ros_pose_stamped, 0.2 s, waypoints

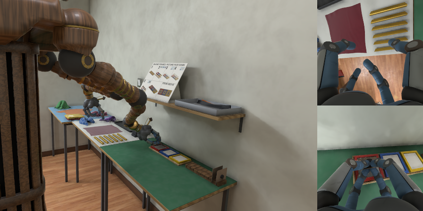R 833 140 69, 76 -32 -57, -62 -64 -47, 10, tips 0 -15 178, 15 -1 178, -1 15 178, -15 1 178. L 543 629 195, 30 17 -94, 49 -87 0, 123, tips 0 83 179, 70 0 179, 0 -60 179, 13 0 156. Base. Camera -210 -1042 627, 65 74 -17, 76 -65 5
right_pose: {position: {x: 0.8326, y: 0.1396, z: 0.0693}, orientation: {x: -0.778, y: 0.424, z: -0.460, w: 0.048}}
right_gripper: {position: 0.0097}
right_thumb: {thumb_x: 0.0000, thumb_y: -0.0145, thumb_z: 0.1785}
right_index: {index_x: 0.0146, index_y: -0.0007, index_z: 0.1776}
right_middle: {middle_x: -0.0007, middle_y: 0.0148, middle_z: 0.1778}
right_ring: {ring_x: -0.0152, ring_y: 0.0006, ring_z: 0.1784}
left_pose: {position: {x: 0.5429, y: 0.6294, z: 0.1946}, orientation: {x: -0.952, y: -0.250, z: -0.168, w: 0.044}}
left_gripper: {position: 0.1229}
left_thumb: {thumb_x: 0.0000, thumb_y: 0.0826, thumb_z: 0.1791}
left_index: {index_x: 0.0697, index_y: 0.0002, index_z: 0.1787}
left_middle: {middle_x: -0.0002, middle_y: -0.0599, middle_z: 0.1792}
left_ring: {ring_x: 0.0130, ring_y: 0.0000, ring_z: 0.1562}
base: {forward: 0.0000, left: 0.0000, turn_left: 0.000}

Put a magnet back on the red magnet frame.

right_pose: {position: {x: 0.8299, y: 0.1399, z: 0.0709}, orientation: {x: -0.778, y: 0.424, z: -0.460, w: 0.048}}
right_gripper: {position: 0.0183}
right_thumb: {thumb_x: 0.0000, thumb_y: -0.0189, thumb_z: 0.1786}
right_index: {index_x: 0.0189, index_y: 0.0003, index_z: 0.1778}
right_middle: {middle_x: -0.0001, middle_y: 0.0192, middle_z: 0.1781}
right_ring: {ring_x: -0.0195, ring_y: -0.0003, ring_z: 0.1787}
left_pose: {position: {x: 0.5429, y: 0.6295, z: 0.1945}, orientation: {x: -0.952, y: -0.250, z: -0.169, w: 0.044}}
left_gripper: {position: 0.1230}
left_thumb: {thumb_x: 0.0000, thumb_y: 0.0826, thumb_z: 0.1792}
left_index: {index_x: 0.0698, index_y: 0.0002, index_z: 0.1786}
left_middle: {middle_x: -0.0002, middle_y: -0.0597, middle_z: 0.1792}
left_ring: {ring_x: 0.0132, ring_y: 0.0000, ring_z: 0.1559}
base: {forward: 0.0001, left: 0.0001, turn_left: 0.000}
